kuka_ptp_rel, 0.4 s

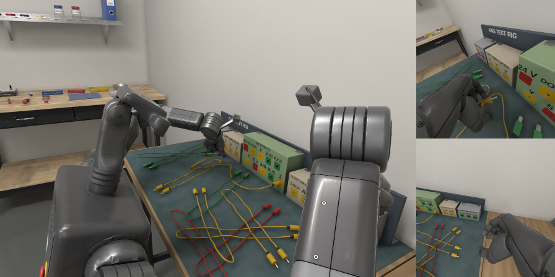R joints 1 108 64 103 -66 84 -125, 437 -314 272, 8 47 -88, 99 -17 0, 25, tips 15 27 124, 21 66 125, 4 67 125, -12 68 122, -28 69 109. L joints 139 49 -113 105 71 -97 135, 593 316 66, 35 -8 -93, -20 -98 1, 3, tips 19 -32 107, 19 -55 110, 7 -45 62, -10 -42 56, -22 -42 51. Torso joints 119. Base. Camera 57 -568 531, 44 83 -35, 89 -46 2

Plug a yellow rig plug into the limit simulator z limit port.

R: PTP_REL {A1 0.12, A2 0.00, A3 0.07, A4 -0.03, A5 0.04, A6 0.12, A7 0.02}
R: GRIP(25.0)
L: PTP_REL {A1 -5.78, A2 -4.61, A3 -1.85, A4 -14.20, A5 -1.42, A6 1.76, A7 1.59}
L: GRIP(0.0)
